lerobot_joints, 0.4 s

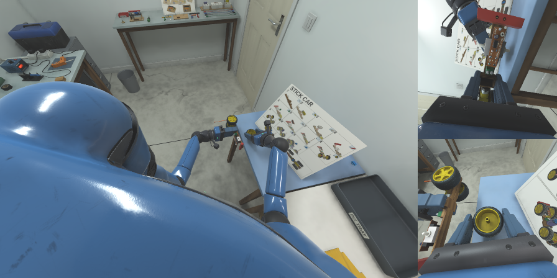R joints -17 14 89 30 -62 140, 606 49 857, 47 61 -64, 79 -61 0, 64. L joints 15 -1 82 95 -63 -10, 561 143 863, 68 -73 0, 0 0 -100, 32. Torso joints 646. Base. Camera 89 35 1556, 43 26 -86, 52 -86 0
{"right_j1.pos": -17.0, "right_j2.pos": 13.8, "right_j3.pos": 88.9, "right_j4.pos": 30.3, "right_j5.pos": -62.1, "right_j6.pos": 140.1, "right_grip.pos": 69, "left_j1.pos": 15.4, "left_j2.pos": -0.6, "left_j3.pos": 82.1, "left_j4.pos": 94.6, "left_j5.pos": -62.9, "left_j6.pos": -9.8, "left_grip.pos": 34, "t1.pos": 646.4, "forward.pos": 0.0, "left.pos": 0.0, "turn_left.pos": 0.0}

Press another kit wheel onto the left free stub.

{"right_j1.pos": -17.4, "right_j2.pos": 16.1, "right_j3.pos": 80.7, "right_j4.pos": 32.6, "right_j5.pos": -57.5, "right_j6.pos": 135.7, "right_grip.pos": 58, "left_j1.pos": 15.4, "left_j2.pos": -0.6, "left_j3.pos": 82.0, "left_j4.pos": 94.7, "left_j5.pos": -63.0, "left_j6.pos": -9.9, "left_grip.pos": 0, "t1.pos": 646.4, "forward.pos": 0.0, "left.pos": 0.0, "turn_left.pos": 0.0}
